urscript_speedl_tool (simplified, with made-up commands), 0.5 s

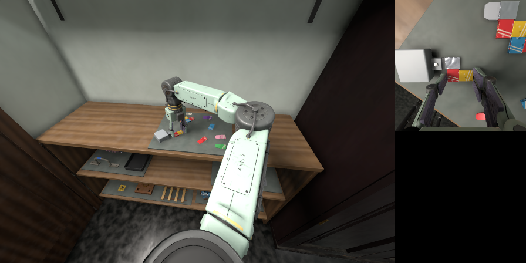R -101 497 559, 0 100 0, 79 0 61, 54. Camera 526, 0 66 75, 100 0 0

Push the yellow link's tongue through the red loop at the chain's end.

speedl(in_tool([0.000, 0.000, 0.002, 0.00, 0.00, 0.00]), a=5)
rq_move(108)
